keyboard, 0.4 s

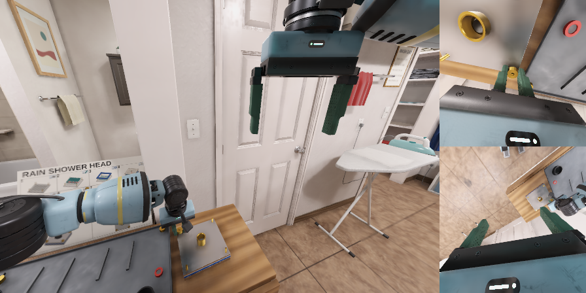R 117 56 234, 0 100 0, -100 0 3, 110. L -151 494 400, -6 99 14, -92 0 -39, 21. Base. Camera 543, 0 36 93, 100 0 0

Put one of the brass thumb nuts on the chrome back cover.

L> z15
